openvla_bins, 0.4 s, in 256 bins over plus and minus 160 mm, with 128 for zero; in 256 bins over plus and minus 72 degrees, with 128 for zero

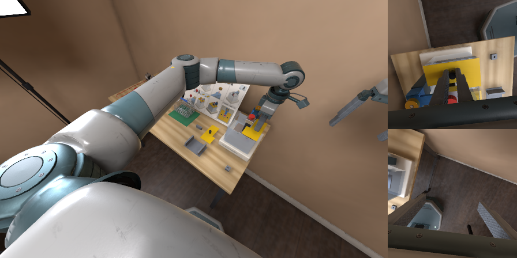R 576 0 455, 0 63 78, 88 37 -30, 128. L 309 -9 620, 0 63 77, -64 60 -49, 16. Base. Head 28 51. Camera 671, 0 -63 -78

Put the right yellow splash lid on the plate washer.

128 128 128 128 128 128 255 129 133 132 128 128 128 1 128 128 128 128 128
